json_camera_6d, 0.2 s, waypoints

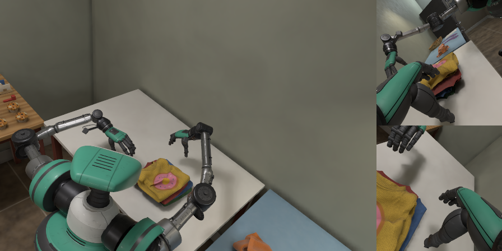R -50 117 1511, -19 77 62, -73 -53 44, 93, tips 15 -7 124, 21 101 125, 4 101 125, -12 102 122, -28 101 104. L -327 141 1474, 22 89 40, -82 -5 57, 94, tips 15 8 124, 21 -101 125, 4 -101 125, -12 -101 122, -28 -101 104. Base. Camera 1197, 18 -77 -61
{"right": {"position": [-0.050, 0.117, 1.511], "rotation": [-0.661, 0.366, -0.654, -0.727, -0.530, 0.438], "gripper": 0.093, "thumb": [0.015, -0.007, 0.124], "index": [0.021, 0.101, 0.125], "middle": [0.004, 0.101, 0.125], "ring": [-0.012, 0.102, 0.122], "little": [-0.028, 0.101, 0.104]}, "left": {"position": [-0.327, 0.141, 1.474], "rotation": [-0.532, 0.451, -0.716, -0.817, -0.053, 0.573], "gripper": 0.094, "thumb": [0.015, 0.008, 0.124], "index": [0.021, -0.101, 0.125], "middle": [0.004, -0.101, 0.125], "ring": [-0.012, -0.101, 0.122], "little": [-0.028, -0.101, 0.104]}, "base": [0.000, 0.000, 0.000]}

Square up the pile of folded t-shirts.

{"right": {"position": [-0.036, 0.128, 1.521], "rotation": [-0.702, 0.335, -0.628, -0.685, -0.559, 0.467], "gripper": 0.094, "thumb": [0.015, -0.007, 0.124], "index": [0.021, 0.101, 0.125], "middle": [0.005, 0.102, 0.125], "ring": [-0.012, 0.101, 0.122], "little": [-0.028, 0.100, 0.105]}, "left": {"position": [-0.332, 0.158, 1.447], "rotation": [-0.589, 0.443, -0.676, -0.800, -0.204, 0.564], "gripper": 0.095, "thumb": [0.015, 0.008, 0.124], "index": [0.021, -0.102, 0.126], "middle": [0.004, -0.101, 0.126], "ring": [-0.012, -0.102, 0.121], "little": [-0.028, -0.101, 0.104]}, "base": [0.000, 0.000, 0.000]}
